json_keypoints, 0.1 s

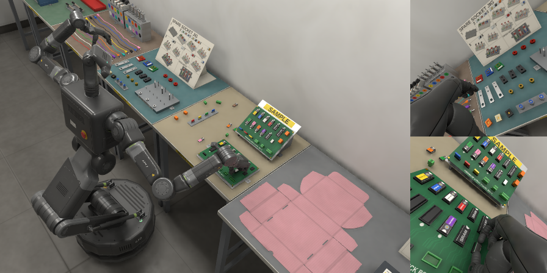R 377 -634 23, 0 0 -100, 100 -10 0, 9, tips 18 29 107, 18 62 108, 6 45 63, -10 42 56, -22 42 51. L 359 431 238, 0 0 -100, -100 0 0, 96, tips 15 12 123, 21 -106 124, 4 -106 125, -13 -107 122, -28 -104 102. Base. Camera -560 -1250 1346, 53 47 -70, 70 -71 5
{"right": {"points": [377.0, -633.1, 143.0, 362.5, -632.2, 23.0, 391.4, -635.1, 23.0], "thumb": [18.1, 29.4, 106.9], "index": [18.4, 62.0, 108.4], "middle": [6.3, 44.9, 62.6], "ring": [-9.6, 41.6, 56.0], "little": [-22.2, 42.0, 50.7]}, "left": {"points": [359.0, 430.9, 357.5, 301.2, 430.7, 237.4, 417.2, 431.0, 237.6], "thumb": [15.1, 12.0, 123.1], "index": [21.1, -105.7, 124.2], "middle": [4.0, -106.2, 125.3], "ring": [-12.5, -106.9, 121.5], "little": [-28.1, -104.4, 102.2]}, "base": [0.0, 0.0, 0.000]}

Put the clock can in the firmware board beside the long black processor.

{"right": {"points": [377.0, -633.1, 143.0, 360.7, -632.1, 23.0, 393.3, -635.3, 23.0], "thumb": [18.1, 28.0, 107.0], "index": [18.3, 65.5, 108.4], "ring": [-9.8, 42.1, 55.9], "little": [-21.8, 42.0, 50.6]}, "left": {"points": [359.1, 431.0, 357.6, 301.2, 430.8, 237.5, 417.2, 431.0, 237.7]}}
